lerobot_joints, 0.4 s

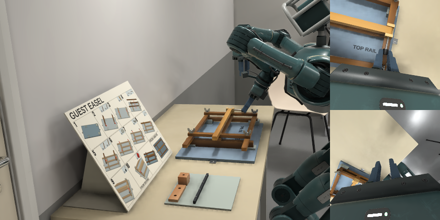R joints 122 61 -96 118 -66 102 99, 362 -253 976, 0 -1 -100, -65 -76 1, 24. L joints 121 7 -108 133 -103 77 126, 330 5 864, 53 0 -85, -1 -100 -1, 13. Torso joints 255. Base. Camera 151 1701 1323, 30 -92 -26, -95 -29 -6
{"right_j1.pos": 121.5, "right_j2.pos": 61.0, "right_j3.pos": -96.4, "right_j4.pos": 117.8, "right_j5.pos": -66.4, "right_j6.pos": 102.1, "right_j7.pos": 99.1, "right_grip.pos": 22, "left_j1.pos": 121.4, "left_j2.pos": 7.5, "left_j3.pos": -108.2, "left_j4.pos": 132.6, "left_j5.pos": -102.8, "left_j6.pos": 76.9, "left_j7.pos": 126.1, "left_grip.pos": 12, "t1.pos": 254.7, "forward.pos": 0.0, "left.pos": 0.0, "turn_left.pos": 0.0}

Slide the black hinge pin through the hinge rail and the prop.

{"right_j1.pos": 121.5, "right_j2.pos": 60.9, "right_j3.pos": -96.4, "right_j4.pos": 117.8, "right_j5.pos": -66.4, "right_j6.pos": 102.1, "right_j7.pos": 99.1, "right_grip.pos": 22, "left_j1.pos": 121.1, "left_j2.pos": 8.3, "left_j3.pos": -108.9, "left_j4.pos": 131.5, "left_j5.pos": -103.3, "left_j6.pos": 76.3, "left_j7.pos": 124.3, "left_grip.pos": 0, "t1.pos": 254.7, "forward.pos": 0.0, "left.pos": 0.0, "turn_left.pos": 0.0}
